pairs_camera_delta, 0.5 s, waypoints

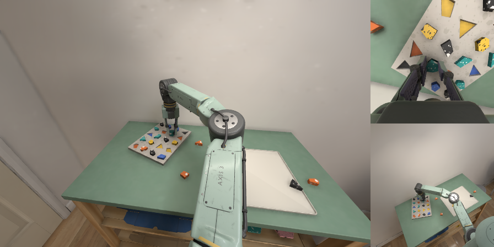R -74 38 752, 0 85 53, -98 10 -14, 26. Base. Camera 491, 0 -84 -54

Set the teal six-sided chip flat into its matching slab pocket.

position x=-2 y=+5 z=+6 rotation rx=+0.4 ry=+0.2 rz=+0.2 grip=-6 | base forward=+1 left=+0 turn_left=+0.0
